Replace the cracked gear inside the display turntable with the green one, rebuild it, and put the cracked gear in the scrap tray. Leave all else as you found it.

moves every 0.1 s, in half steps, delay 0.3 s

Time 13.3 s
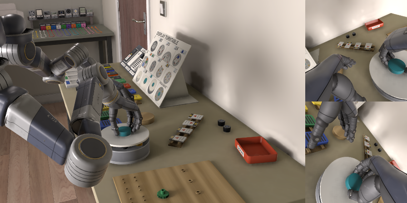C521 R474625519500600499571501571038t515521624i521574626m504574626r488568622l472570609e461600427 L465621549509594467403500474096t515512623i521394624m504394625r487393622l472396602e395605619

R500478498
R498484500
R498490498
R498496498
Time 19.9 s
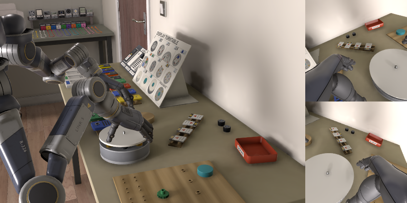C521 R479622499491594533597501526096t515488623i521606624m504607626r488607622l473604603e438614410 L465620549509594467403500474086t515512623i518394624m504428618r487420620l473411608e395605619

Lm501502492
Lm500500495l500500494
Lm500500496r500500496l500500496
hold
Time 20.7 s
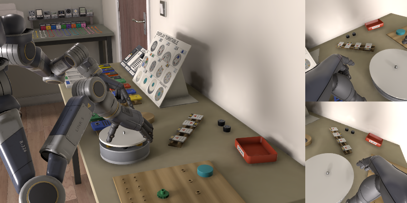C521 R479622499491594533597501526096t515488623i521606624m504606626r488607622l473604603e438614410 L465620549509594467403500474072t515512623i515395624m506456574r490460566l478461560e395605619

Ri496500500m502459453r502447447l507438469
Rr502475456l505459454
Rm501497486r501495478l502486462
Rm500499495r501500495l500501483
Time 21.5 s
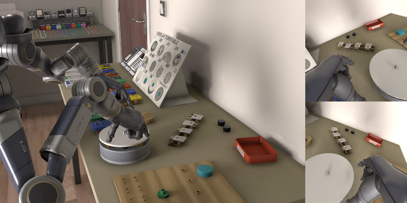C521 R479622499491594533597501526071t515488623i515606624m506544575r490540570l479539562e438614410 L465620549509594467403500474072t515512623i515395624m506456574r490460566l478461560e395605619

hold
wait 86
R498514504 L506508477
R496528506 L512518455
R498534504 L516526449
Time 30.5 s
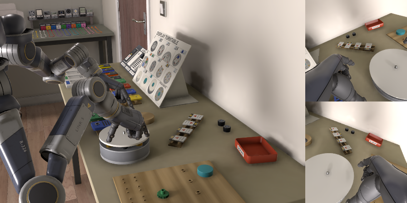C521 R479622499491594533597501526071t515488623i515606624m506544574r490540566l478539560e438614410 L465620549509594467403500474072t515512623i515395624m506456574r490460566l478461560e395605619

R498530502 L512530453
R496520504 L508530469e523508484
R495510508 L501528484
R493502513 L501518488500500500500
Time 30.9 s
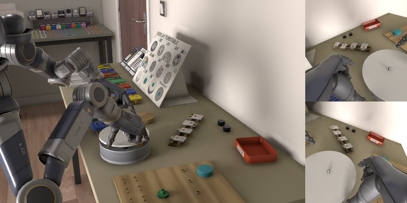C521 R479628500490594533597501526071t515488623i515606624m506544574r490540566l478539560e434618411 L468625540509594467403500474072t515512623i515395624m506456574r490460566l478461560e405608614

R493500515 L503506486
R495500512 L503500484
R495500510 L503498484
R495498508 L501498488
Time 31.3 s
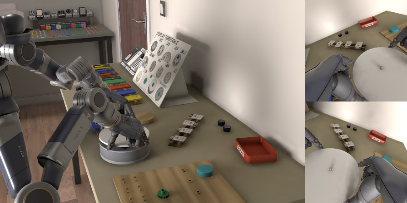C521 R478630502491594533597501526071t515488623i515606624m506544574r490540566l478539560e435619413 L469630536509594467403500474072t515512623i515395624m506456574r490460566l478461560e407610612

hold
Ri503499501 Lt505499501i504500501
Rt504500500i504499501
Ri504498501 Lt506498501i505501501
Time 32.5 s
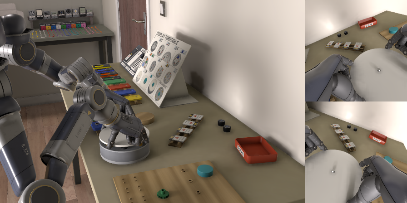C521 R478630504491594532597501525073t513486622i514606623m506544574r490540566l478539560e436619414 L470629534509594468404500473074t512514622i514394624m506456574r490460566l478461560e409610611

R494478506i505497501 L499480490t509494502i505501501
R494482506t506504501 L499482490
Ri505494502 Li505502501
Rt507503501i505493503 Lt508495502
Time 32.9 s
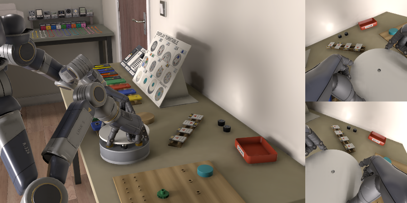C521 R479626503491594532597501524073t514487623i515606623m506544574r490540566l478539560e439617414 L470626534509594468404500473073t514513622i515394623m506456574r490460566l478461560e411608611

Ri504491503
Ri505489504 Li504503502
R491498509502496500500t508503501i505488504
Rt508504501i505488504 Li504504502
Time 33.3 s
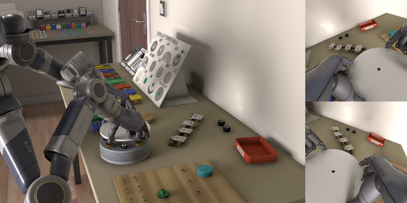C521 R479625503491594532597501524072t514488622i515606623m506544574r490540566l478539560e439617414 L470625534509594468404500473073t515513623i516393623m506456574r490460566l478461560e412608611

Rt508505501i505487503
hold
Rt508505501i505488503 Lt509493502
Rt510504501 Li504504501
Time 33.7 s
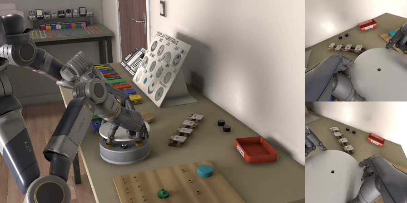C521 R479625503492594533597500524072t515487622i515603624m506544574r490540566l478539560e439617414 L470625534509594468404500473073t515514623i515394624m506456574r490460566l478461560e412608611

Rt509504501 Li504504502
Rt508504501 Lt509493502
Rt506504500
Rt505504500 Li504506502
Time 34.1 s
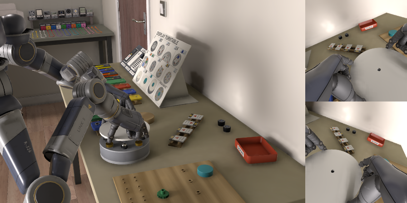C521 R479625503492594533597500524071t516487622i515604624m506544574r490540566l478539560e439617414 L470625534509594468404500473073t515513623i515393623m506456574r490460566l478461560e412608611

Rt504504500 Lt509492503
Rt501505501
R493494511t504505501 L497494492i504504502
R493486515t500505501 L500486496t508489503
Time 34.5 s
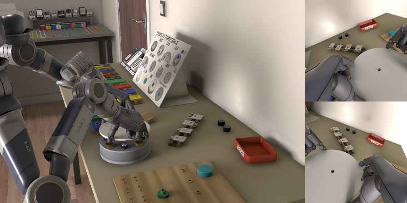C521 R479625503492594533597500524071t515487621i515603624m506544574r490540566l478539560e439617414 L470625534509594468404500473074t516514622i515395624m506456574r490460566l478461560e412608611

R496484530t505505501e535480517 L503482514
R500486550t502506502 L509484533t507489503i504503501
R504488572t505506502 L514488555t506489503e456486530
R507492588t506505502 L518492571e442486531
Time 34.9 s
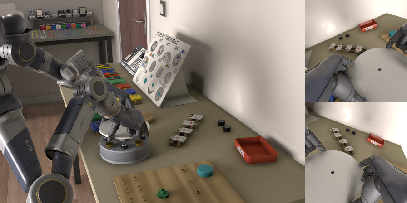C521 R480623505492594533597500524072t512486621i515603624m506544574r490540566l478539560e443615416 L471623536509594468404500473073t517514622i515395624m506456574r490460566l478461560e411607612

R510496596 L518496579t506488503e436490525
R512498595t504506502 L518496581t506487504e439492519
R510498596t505506502 L520496579t506487504i504502501e447492514
R512498595i505489503 L520498579e455492512
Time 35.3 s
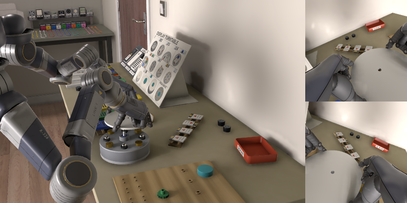C521 R483621521491594532597501524072t513486621i515603624m506544574r490540566l478539560e455610428 L475622552508594468404499473073t516514622i515395624m506456574r490460566l478461560e399605618

R512498595t501506502 L520498579t506486504e463490509
R510496596t504506502 L518496579e471490508
R510496596t506506502 L518498579e476490506
R510498596t505505502 L520498579e484492505
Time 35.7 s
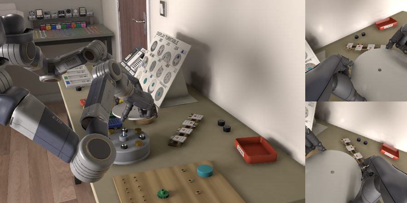C521 R488622540491594532597501524072t513486621i515602624m506544574r490540566l478539560e463605444 L479622571508594467404499473073t515513623i515395624m506456574r490460566l478461560e388603621

R509502590t505506502 L520502571i503502501e490494503
R506510578t503506502i505489503 L517510559e494498500
R502518556t505506502 L511518539
R497526532t504506502 L507526515
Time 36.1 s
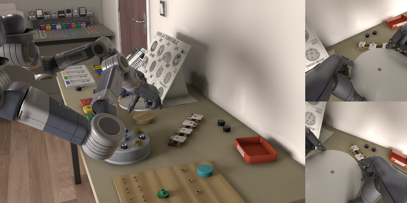C521 R493622558491594532597501524072t514486621i515602625m506544574r490540566l478539560e466599460 L483622590508594467404499474072t515512623i515395624m506456574r490460566l478461560e383601622

R491540517 L504540498t507487503
R491554509t505505502 L501554492
R491556507t504505502 L501556490t507488503
R491544507t503506502e492514499 L501546488e495520486
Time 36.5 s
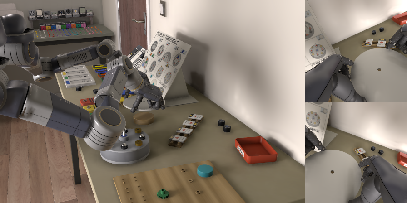C521 R494629566492594532597500524072t514486621i516603625m506544574r490540566l478539560e465600466 L485629597508594467404499474072t515512623i515394623m506456574r490460566l478461560e381604621

R491532507t502506502 L501534488e497512492
R489522507t505505502 L501522488
R488512505t504505502 L499512488i503504501
Rt501506501
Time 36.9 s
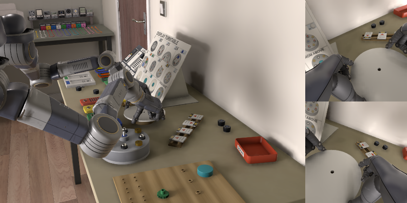C521 R494639566492594532597500524071t514486621i516603625m506544574r490540566l478539560e462604464 L485639597508594467404499474072t515512623i515394623m506456574r490460566l478461560e379608618

R491498507t504505501
Lt507489503
Rt504505502 Lt507489503
Rt506506502i504489503 Lt507490503
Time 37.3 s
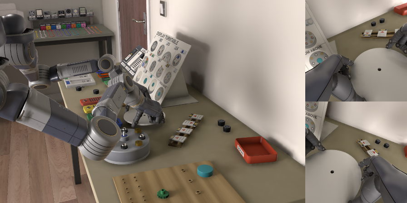C521 R494641566492594533597500524072t513486621i516603625m506544574r490540566l478539560e462605464 L485641597509594467404500473072t515512623i515394624m506456574r490460566l478461560e379609617

Rt505506502 Lt506490502
R492498499t503506502 L500498496t506491502
R495498490t500506502 L496498504
R497498484t504506502i503490502 L495498512t505492502
R498496480t503504501 L495496516t504493501
R500490480t500500501i501495501 L495490514t503496501
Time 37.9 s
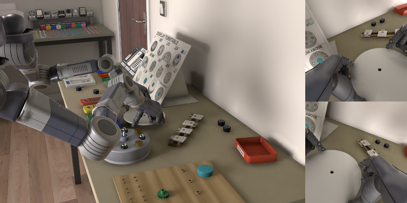C521 R494641565492594533597500525071t515487621i517601625m506544574r490540566l478539560e462606463 L485641598509594467403500474072t517513623i516396624m506456574r490460566l478461560e378609617

R503486484t497497501 L495484512i499495498
R501488490i501500500 L494486506t499501500i497493498
Rt501497500i497510498 Lt496504500
Rt500499500i496513497 Lt495505499
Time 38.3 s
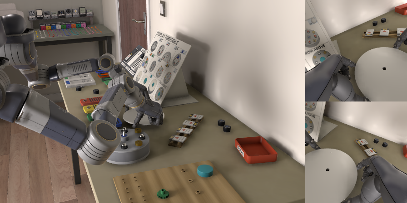C521 R495640561491594533597500526062t517491623i519592627m506544574r490540566l478539560e462606460 L484640601509594467403500474063t520507624i518402626m506456574r490460566l478461560e378608618

R500498498i496511497
Ri498505498
hold
hold
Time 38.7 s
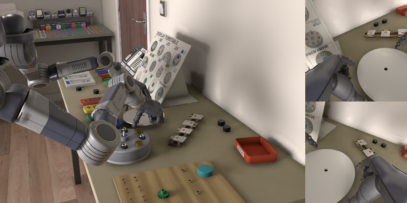C521 R495639561491594533597500526070t515488623i516602625m506544574r490540566l478539560e462606459 L484639602509594467403500474071t516511623i515395624m506456574r490460566l478461560e377608618

hold
hold
hold
hold
R498490498e502488502 L500490496e502488502
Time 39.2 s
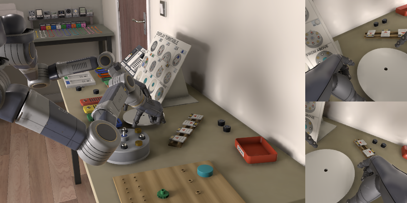C521 R495639561491594533597500526070t515488623i515603625m506544574r490540566l478539560e462606459 L484639602509594467403500474072t515512623i515395624m506456574r490460566l478461560e377608618

R498476498e502472502 L500476496e502474502
R500460498e502460502 L498460498e502460502
R498450496e502454502 L498448498e502454504
R498446496e502454502 L498444498e504454504
R498452498e500456504 L498452498e504458502
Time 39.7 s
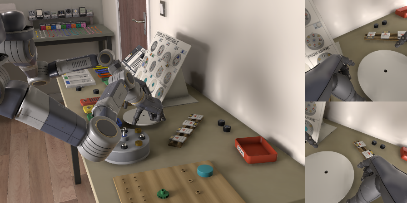C521 R495634561491594533597500526070t515488623i515603625m506544574r490540566l478539560e462601459 L484634601509594467403500474072t515512623i515395624m506456574r490460566l478461560e377603618

R498458498e500458504 L498460498e502460500
R500460498e500460502 L500460498e502460500
R500462498e500460502 L500462498e502462500
R498472498e498464500 L498472498e500466496
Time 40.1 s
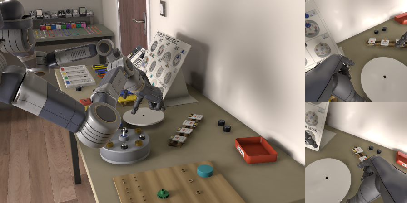C521 R495624561491594533597500526070t515488623i515603625m506544574r490540566l478539560e463591460 L484624602509594467403500474072t515512623i515395624m506456574r490460566l478461560e378593619

hold
L498496498
hold
hold
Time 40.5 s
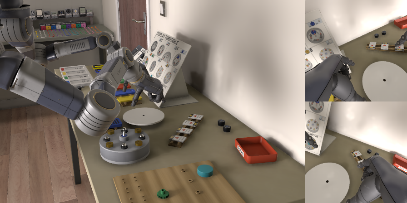C521 R495618561491594533597500526070t515488623i515603625m506544574r490540566l478539560e462584459 L484618602509594467403500474072t515512623i515395624m506456574r490460566l478461560e377587618

hold
hold
hold
Li501500500m500500501
Li503499500m499498515
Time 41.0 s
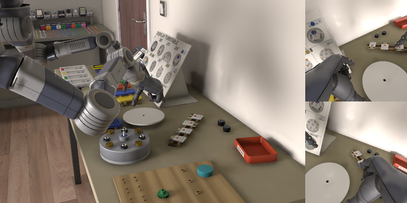C521 R495618561491594533597500526070t515488623i515603625m506544574r490540566l478539560e462585459 L484618602509594467403500474072t515512623i515395624m506456574r490460566l478461560e377587618

Li506499501m499483538
Li507499500m500451547
Lm501442535
Li503500500m501459514
Lm501479501
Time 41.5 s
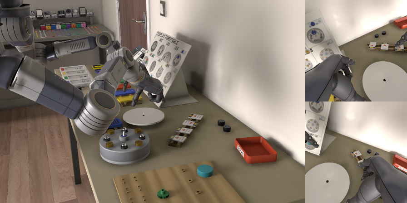C521 R495618561491594533597500526070t515488623i515603625m506544574r490540566l478539560e462585459 L484618602509594467403500474080t515512623i521394624m505441611r490460566l478461560e377587618

Lm500491499
Lm500494500
hold
hold
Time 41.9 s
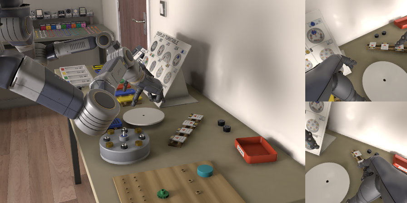C521 R495618561491594533597500526070t515488623i515603625m506544574r490540566l478539560e462585459 L484618602509594467403500474096t515512623i523397625m506397625r490460566l478461560e377587618

Ri502503499m500500508
Ri505503499m499508528
Ri507503499m499535546
Ri507503499m500557541
Ri504504499m501548524
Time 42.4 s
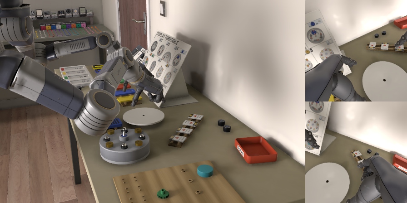C521 R495618561491594533597500526070t515488623i517602625m506543584r490540566l478539560e462585459 L484618602509594467403500474096t515512623i523397625m506394625r490460566l478461560e377587618

Rm501531505
Rm501514500
hold
hold
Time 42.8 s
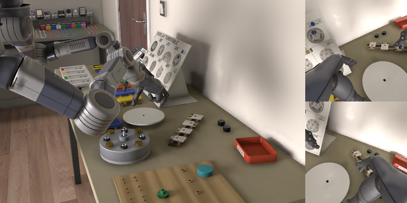C521 R495618561491594533597500526096t515488623i523604625m506598626r490540566l478539560e462585459 L484618602509594467403500474096t515512623i523397625m506394625r490460566l478461560e377587618

hold
R497494486498498498500t500508501i500496501m500496500 L495492482502508500500t500496501i500503500m500504500
R494490474496496498500t500516501i500488501m500488500 L489488465506518498500t500488501i500511500m500512500
R492490454492492497500t500515501i500488501 L486490449508528495500t500487501
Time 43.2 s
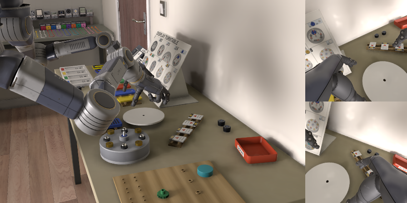C521 R495618561491594533597500526096t515488623i524606624m506606625r490540566l478539560e462585459 L484618602509594467403500474096t515512623i523397625m506394625r490460566l478461560e377587618

R489492437490488495500t500513500i500489500m500488500 L483494441508534495500t500487501m500512500
R488494423487484493500t500513500i500489500m500488500e497502438 L483496437508536495500t500488500i501507499m500512500e504494504
R485498417485482493500t500514500i500489500m500488500e497500432 L481496435508536495500t500487500i500511500m500512500
R485498415485484493500t500515500i500489500m500488500e492500430 L481498435508538495500t500488500i500512500m500512500
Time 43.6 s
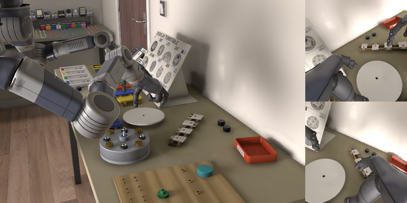C521 R493616552492596527595499531074t515504624i523593626m506594625r490540566l478539560e462586452 L481617592505595470400503493077t515499624i523408625m506406625r490460566l478461560e377587618

R485498415485484493500t500511500i500489500m500488500e488500431 L481498435508538495500t500489500i500512500m500512500
R485498415485482493500t500508500i500489500m500488500e485496431 L481498437508536495500t500490500i500512500m500512500
R485500415485482493500t500501500i500493500m500495500 L481498437508536495500t500491500i500510500m500507500
R485504415485484493500t500502500i500494500m500495500 L483498435510536495500t500498500i500505500m500505500
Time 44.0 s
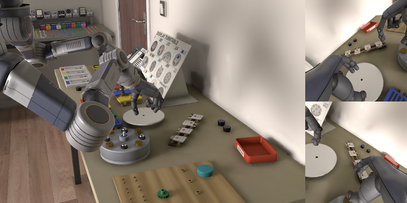C521 R491616533495599516590498543043t515520624i523579626m506579626r490540566l478539560e460586437 L477616579501597475403506522049t515485625i524421625m506421626r490460566l478461560e378586619

R486512419486484495500t500503499i500497499m500498499 L483498435508536497500t500497500i500503500m500504500
R489526435488486497500t501514497i500493498m500492498r500500498l501500498e472498446 L481498437508538497500t500498499m500503499
R492536452490490497500t500503499i500497499m500498499r500500499l501500500e475502458 L481498437508538495500t501488497i499507499m500506498r500499498l501499498
R494536472t501509498i500494499m500495499r500500498l501500498e478508476 L481498437508536495500t500497500i500502500m500502500r500499500l501500499
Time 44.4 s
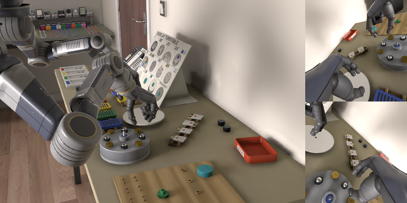C521 R487618515498600505584499555032t515524624i523570626m506571625r490540566l478539560e454586422 L473616565498598482413507548033t515478625i524430625m506429626r490460566l478461560e383585619

R495530488498498498500t500493502i500502501m500502501r500500501l500500501 L481500437508536495500t500492499i500504499m500504499r500499498l501499498
R498518496 L481500437508536495500t499504501i501497500m500497501r500500501l500500501
L481500437508536495500
L479500437508536495500e554488496
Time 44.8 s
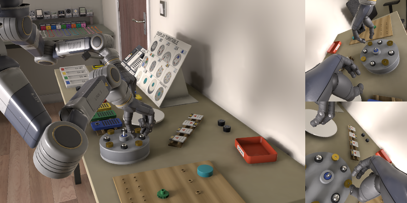C521 R486625508500600500581500559019t516532623i523565624m506566624r490540565l479539558e449587416 L469616552497599489430506571023t516472624i523434625m506434625r490459565l479461559e391584620

L479506435508536495500e556488494
L481518437508536495500
L483530443508532495500
L487538461504522498500
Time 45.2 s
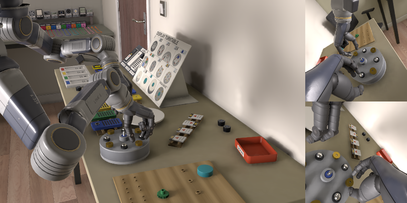C521 R486626507500600500581500559029t515525625i523568625m506569625r490540566l479539560e449588415 L465617538498600496452503588028t515474624i524432625m506431625r490460566l479461560e402582618

L492540481502512498500
L496526494
hold
hold
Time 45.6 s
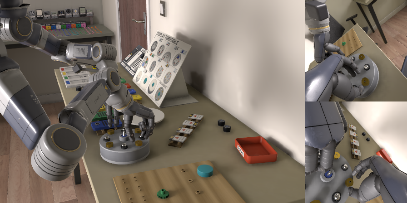C521 R486626507500600500581500559029t515525625i523568625m506569625r490540566l479539560e449588415 L463625530500600500469500595028t515474624i524432625m506431625r490460566l479461560e408584615

hold
R502514500 L498512498
R502526502 L496526498
R500526502 L496528498
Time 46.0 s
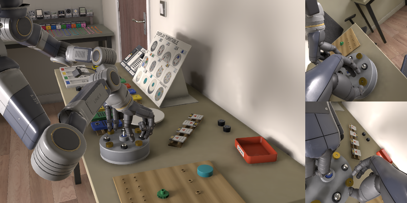C521 R486626507500600500581500559029t515525625i523568625m506569625r490540566l479539560e449588415 L462626530500600500469500595028t515474624i524432625m506431625r490460566l479461560e408584615

R498520502 L498520500
R498512500 L498510500
hold
Li500499501
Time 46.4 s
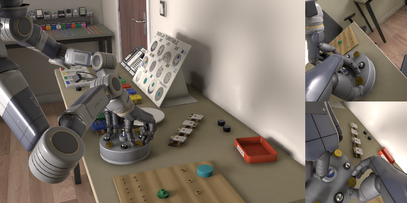C521 R487631508500600500581500559029t515524625i523568625m506569625r490540566l479539560e447590416 L462631530500600500469501595028t515474624i524432625m506431625r490460566l479461560e406587614

hold
Rt500505500i500497500m500496500 Lt500496501i500502501m500503501
R500502498t500506500i500496500 L500500502t500496500i500504500m500510500
R500498496500498500500i500496500m500495500 L502498504502498502500t500496500i500505500m500505500
Rt500506500i500496500m500495500 Lt500501500i500506500m500506500
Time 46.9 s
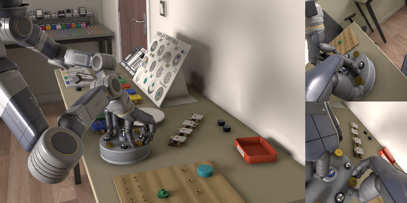C521 R487631508500600500581500559028t515525624i523568625m506568625r490540566l479539560e447590416 L462631529501600499469501595027t515474624i524432625m506431625r490460566l479461560e406587613

R498498500500496500500t500500499i500496500m500496500 L500498500500498500500i500505500m500503500
R498498500500492498500i500495500m500496500 L498498500500494500500t501487496i499505498m500506497r500500499l500500499
R500498500500488498500t500509498i500497499m500498499 L498498500500488500500t502474491i498511495m500511494r500500497l500500497
R498498498500482500500t502524493i499492497m499493496r500500497l500500498e505480486 L498498500500480500500t502477493i498510496m500508496l501500497e490502503
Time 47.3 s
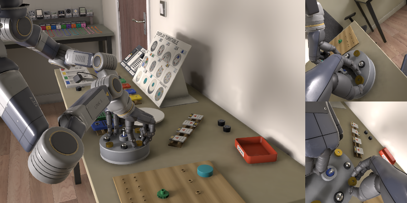C521 R487631508499600500580501560019t515528625i524564626m506562625r490540566l479539560e447590416 L462631530500600500468500595020t515473625i524437626m506439626r490460566l479461560e406587614

R498498498502474500500t502529490i498489496m499491495l501500497 L498498498500474498500t502479493i498511496r500500497
R500498500502470500500t503528489i498487495m499491495r500500497 L498496498500470498500t503478492i498512496m499508496r500500497l501499498
R500498502500468500500t504529488i497485494m500492496r500500497l501501497 L498498498500468500500t504476491i498513496m499509496l501500498
R500498502500468500500t505531487i497483493m500491496r500500497 L498498498500468500500t505473489i497514495m499511495r500500497l500500498
